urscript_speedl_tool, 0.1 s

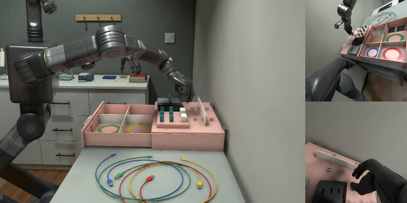R 147 362 1150, 9 100 -4, 92 -9 -37, 15, tips 15 32 125, 23 62 126, 6 62 126, -10 40 66, -22 39 59. L -139 309 1505, 0 100 0, -74 0 68, 96, tips 15 12 123, 21 -106 124, 4 -106 125, -13 -107 122, -28 -104 102. Base. Camera 1324, 0 31 95, 100 0 0

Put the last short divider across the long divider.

speedl(in_tool([0.001, 0.199, 0.004, -0.01, 0.05, -0.82]), a=5) # right
rq_move(214) # right
set_thumb([0.000, 0.000, 0.000]) # right
set_index([0.000, 0.000, 0.000]) # right
set_middle([0.000, 0.000, 0.000]) # right
set_ring([0.000, 0.000, 0.000]) # right
set_little([0.000, 0.000, 0.000]) # right
speedl(in_tool([0.000, 0.000, 0.000, 0.00, 0.00, 0.00]), a=5) # left
rq_move(0) # left
set_thumb([0.000, 0.000, 0.000]) # left
set_index([0.000, 0.000, 0.000]) # left
set_middle([0.000, 0.000, 0.000]) # left
set_ring([0.000, 0.000, 0.000]) # left
set_little([0.000, 0.000, 0.000]) # left
set_base([0.000, 0.000, 0.00])
